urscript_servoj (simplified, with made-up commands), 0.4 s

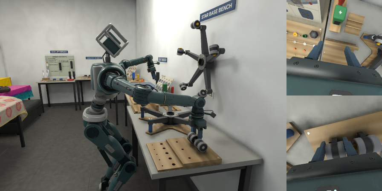R joints 73 66 -82 69 -94 77 2, 494 -515 53, 5 0 -100, 0 -100 0, 50. L joints 110 65 -92 106 -88 91 -139, 475 323 276, 28 0 -96, 0 -100 0, 64. Torso joints 343. Base. Camera 29 -1299 500, 19 95 -23, 98 -20 0
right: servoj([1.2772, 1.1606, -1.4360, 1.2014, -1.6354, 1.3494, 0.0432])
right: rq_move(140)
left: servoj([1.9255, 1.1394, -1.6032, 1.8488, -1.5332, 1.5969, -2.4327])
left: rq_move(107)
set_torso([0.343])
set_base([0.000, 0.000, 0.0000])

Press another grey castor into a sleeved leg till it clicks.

right: servoj([1.3065, 1.1834, -1.4219, 1.2361, -1.6389, 1.3851, 0.0543])
right: rq_move(162)
set_base([0.000, 0.000, -0.0001])
